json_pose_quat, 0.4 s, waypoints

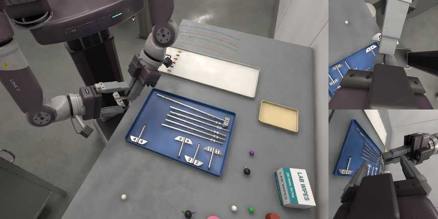R 434 -81 212, 10 93 -35, 2 35 94, 93. L 437 -46 210, -6 -57 -82, -100 9 0, 9. Base. Camera 829 -187 717, -46 32 -83, 57 82 0
{"right": {"position": [0.434, -0.081, 0.212], "rotation": [0.033, 0.038, 0.821, 0.569], "gripper": 0.093}, "left": {"position": [0.437, -0.046, 0.210], "rotation": [0.223, 0.643, -0.704, 0.201], "gripper": 0.009}, "base": [0.000, 0.000, 0.000]}

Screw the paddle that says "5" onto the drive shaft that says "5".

{"right": {"position": [0.434, -0.081, 0.211], "rotation": [0.036, 0.037, 0.819, 0.571], "gripper": 0.046}, "left": {"gripper": 0.000}}
